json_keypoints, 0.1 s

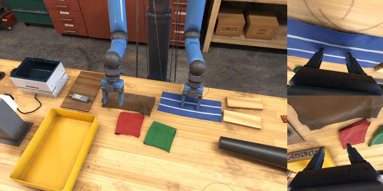R 609 -147 995, 34 -4 -94, 10 99 -1, 70. L 512 240 898, 34 -3 -94, 9 100 0, 70. Camera 1181 131 1799, -61 -13 -78, -16 99 -4
{"right": {"points": [568.0, -141.8, 1107.8, 604.4, -192.0, 995.6, 613.5, -102.1, 994.7]}, "left": {"points": [471.6, 243.7, 1011.3, 516.4, 284.6, 898.4, 508.3, 195.2, 898.5]}}

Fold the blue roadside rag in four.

{"right": {"points": [568.2, -141.5, 1107.8, 604.6, -191.7, 995.5, 613.6, -101.8, 994.6]}, "left": {"points": [470.8, 244.0, 1009.1, 515.5, 284.9, 896.3, 507.4, 195.4, 896.4]}}
